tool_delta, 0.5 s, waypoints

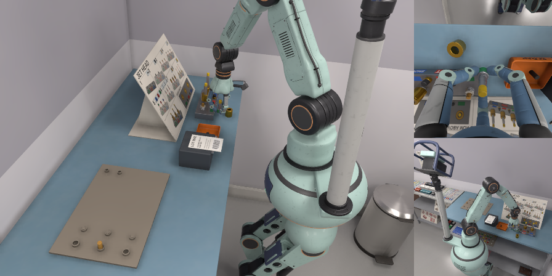R 94 743 1199, -1 100 1, -61 0 -79, 17, tips 0 -16 146, 14 9 146, -14 8 146. Base. Camera 807, 3 60 80, 100 -6 0

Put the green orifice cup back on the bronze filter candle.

R432505480500500500485t500507496i490494494m510495495
